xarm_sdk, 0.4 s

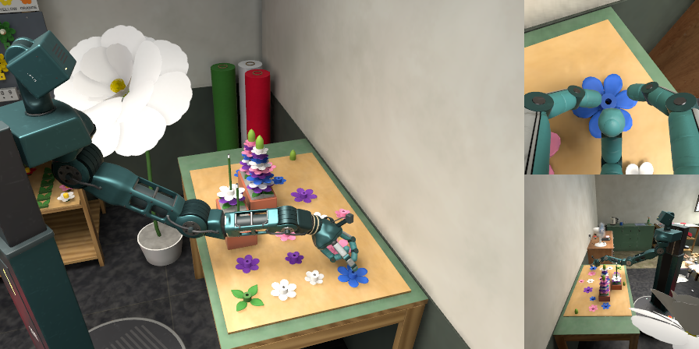R 542 -589 806, 15 -71 -69, -98 -5 -17, 32, tips 0 -22 144, 25 15 152, 19 -11 99. Base. Camera -308 -1026 1731, 61 57 -55, 67 -74 -1
arm.set_servo_cartesian([541.5, -588.7, 805.5, -165.9, -44.6, -97.4])
arm.set_gripper_position(182)
arm.move_thumb(0.0, -21.8, 144.2)
arm.move_index(25.3, 14.6, 152.5)
arm.move_middle(18.5, -10.7, 99.1)
base.move(0.0, 0.0, 0.0)

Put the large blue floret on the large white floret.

arm.set_servo_cartesian([542.3, -589.8, 773.8, -165.9, -44.7, -97.2])
arm.set_gripper_position(180)
arm.move_thumb(0.0, -21.3, 144.1)
arm.move_index(25.2, 14.7, 152.4)
arm.move_middle(18.6, -10.3, 99.1)
